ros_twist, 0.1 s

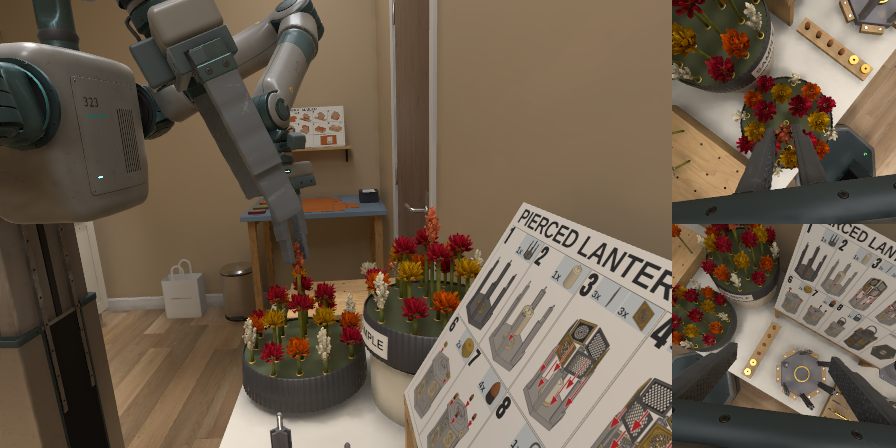R 515 -391 417, 34 16 -93, 43 -90 0, 128. L 479 -65 252, 16 -13 -98, -65 -76 -1, 24. Base. Camera 613 -780 475, -8 97 -23, 100 7 -5

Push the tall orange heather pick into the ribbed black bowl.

right_twist: {linear: {x: 0.000, y: 0.000, z: 0.000}, angular: {x: 0.00, y: 0.00, z: 0.00}}
right_gripper: {position: 0.128}
left_twist: {linear: {x: -0.002, y: 0.001, z: -0.098}, angular: {x: 0.00, y: 0.00, z: 0.00}}
left_gripper: {position: 0.018}
cmd_vel: {linear: {x: 0.000, y: 0.000}, angular: {z: 0.00}}
